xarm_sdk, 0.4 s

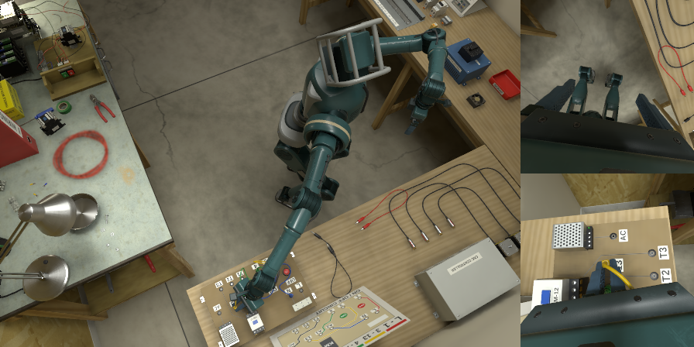R -62 -908 74, -32 -46 -83, -82 57 0, 11. L 352 -14 249, 0 0 -100, 0 -100 0, 110. Base. Camera 37 -969 1532, -13 37 -92, 94 34 1
right.set_servo_cartesian([-61.8, -908.2, 74.4, 179.7, -34.3, -124.2])
right.set_gripper_position(83)
left.set_servo_cartesian([352.1, -14.3, 248.8, -180.0, 0.0, 0.0])
left.set_gripper_position(850)
base.move(0.0, 0.0, 0.0)

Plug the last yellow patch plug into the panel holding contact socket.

right.set_servo_cartesian([-64.2, -906.8, 69.2, 179.7, -34.4, -124.3])
right.set_gripper_position(0)
left.set_servo_cartesian([352.1, -14.3, 248.9, -180.0, 0.0, 0.0])
